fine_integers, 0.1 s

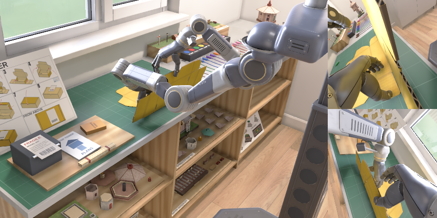R 522 52 939, -2 -1 -100, 79 61 -2, 53, tips 15 13 125, 21 81 125, 4 81 125, -12 82 122, -28 84 109. L 578 105 777, -8 -2 -100, -2 100 -2, 69, tips 15 -5 124, 21 -90 126, 4 -88 125, -12 -90 121, -27 -89 109. Base. Camera -291 1171 1572, 51 -70 -50, -78 -62 6
52210,5192,93896,-13811,-28079,239,5302,1465,1275,12471,2083,8071,12535,360,8082,12527,-1225,8161,12184,-2751,8366,10920,57776,10523,77748,333,-30567,293,6890,1520,-502,12398,2145,-8992,12558,435,-8791,12495,-1228,-8987,12143,-2714,-8920,10915,0,0,0

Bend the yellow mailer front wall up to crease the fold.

55354,5052,94509,-14525,-27673,418,5141,1432,1445,12471,2079,8088,12536,434,8093,12547,-1230,8165,12182,-2701,8375,10875,57603,10767,75745,582,-30312,-464,7627,1426,-461,12387,2070,-8925,12572,-69,-10071,12796,-1232,-8977,12144,-2773,-9159,10818,9,-5,-1
